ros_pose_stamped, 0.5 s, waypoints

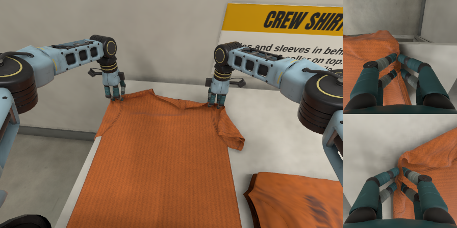R 588 -127 839, -10 0 -100, -100 0 10, 0, tips 19 -7 130, 19 7 133, -19 2 131, -19 -12 131. L 590 291 840, -10 0 -99, 99 -1 -10, 0, tips 17 2 129, 19 -12 132, -19 -9 131, -19 6 129. Base. Head 6 52. Camera 126 8 1334, 62 6 -78, 10 -100 0
right_pose: {position: {x: 0.5878, y: -0.1274, z: 0.8394}, orientation: {x: 0.705, y: -0.707, z: -0.034, w: 0.035}}
right_gripper: {position: 0.0000}
right_thumb: {thumb_x: 0.0191, thumb_y: -0.0074, thumb_z: 0.1302}
right_index: {index_x: 0.0186, index_y: 0.0069, index_z: 0.1329}
right_middle: {middle_x: -0.0186, middle_y: 0.0024, middle_z: 0.1313}
right_ring: {ring_x: -0.0186, ring_y: -0.0121, ring_z: 0.1305}
left_pose: {position: {x: 0.5901, y: 0.2909, z: 0.8401}, orientation: {x: -0.709, y: -0.703, z: 0.034, w: 0.037}}
left_gripper: {position: 0.0000}
left_thumb: {thumb_x: 0.0174, thumb_y: 0.0023, thumb_z: 0.1293}
left_index: {index_x: 0.0186, index_y: -0.0120, index_z: 0.1318}
left_middle: {middle_x: -0.0186, middle_y: -0.0088, middle_z: 0.1310}
left_ring: {ring_x: -0.0186, ring_y: 0.0061, ring_z: 0.1292}
base: {forward: 0.0000, left: 0.0000, turn_left: 0.000}
head: {pan: 0.100, tilt: 0.899}

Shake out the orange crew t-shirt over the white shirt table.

right_pose: {position: {x: 0.5906, y: -0.1274, z: 0.8368}, orientation: {x: 0.705, y: -0.707, z: -0.036, w: 0.037}}
right_gripper: {position: 0.0005}
right_thumb: {thumb_x: 0.0184, thumb_y: 0.0225, thumb_z: 0.1099}
right_index: {index_x: 0.0186, index_y: -0.0387, index_z: 0.0910}
right_middle: {middle_x: -0.0186, middle_y: -0.0384, middle_z: 0.0933}
right_ring: {ring_x: -0.0186, ring_y: 0.0300, ring_z: 0.0978}
left_pose: {position: {x: 0.5930, y: 0.2905, z: 0.8375}, orientation: {x: -0.709, y: -0.703, z: 0.036, w: 0.038}}
left_thumb: {thumb_x: 0.0184, thumb_y: -0.0245, thumb_z: 0.1095}
left_index: {index_x: 0.0186, index_y: 0.0321, index_z: 0.0954}
left_middle: {middle_x: -0.0186, middle_y: 0.0329, middle_z: 0.0963}
left_ring: {ring_x: -0.0186, ring_y: -0.0319, ring_z: 0.0972}
